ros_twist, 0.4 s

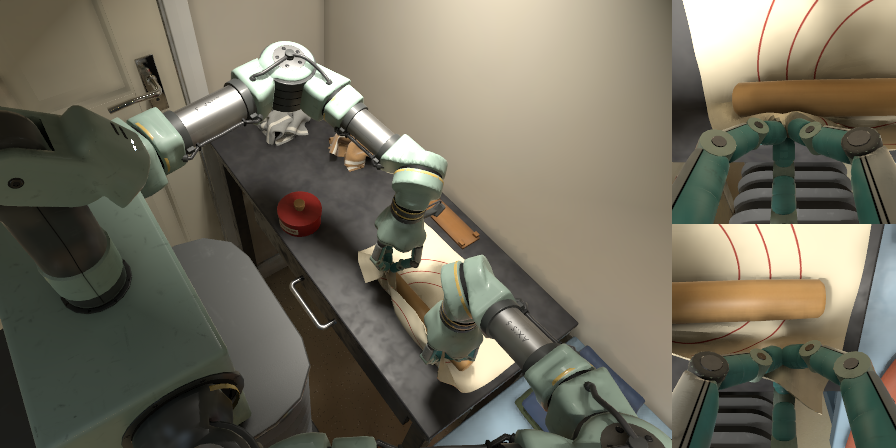R 440 -163 905, 4 1 -100, -50 -86 -2, 0, tips 0 -8 143, 7 1 142, -6 4 143. L 467 33 911, -14 0 -99, 50 -86 -7, 0, tips 0 12 145, 6 -3 144, -5 -3 144. Base. Camera 82 -342 1732, 34 50 -80, 84 -55 2

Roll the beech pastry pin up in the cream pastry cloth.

right_twist: {linear: {x: 0.047, y: 0.000, z: 0.016}, angular: {x: -0.01, y: 0.24, z: 0.02}}
right_gripper: {position: 0.006}
right_thumb: {thumb_x: 0.000, thumb_y: 0.000, thumb_z: 0.000}
right_index: {index_x: 0.000, index_y: 0.000, index_z: 0.000}
right_middle: {middle_x: 0.000, middle_y: 0.000, middle_z: 0.000}
left_twist: {linear: {x: 0.000, y: 0.001, z: 0.002}, angular: {x: 0.00, y: 0.00, z: 0.00}}
left_gripper: {position: 0.000}
left_thumb: {thumb_x: 0.000, thumb_y: 0.000, thumb_z: 0.000}
left_index: {index_x: 0.000, index_y: 0.000, index_z: 0.000}
left_middle: {middle_x: 0.000, middle_y: 0.000, middle_z: 0.000}
cmd_vel: {linear: {x: 0.000, y: 0.000}, angular: {z: 0.000}}
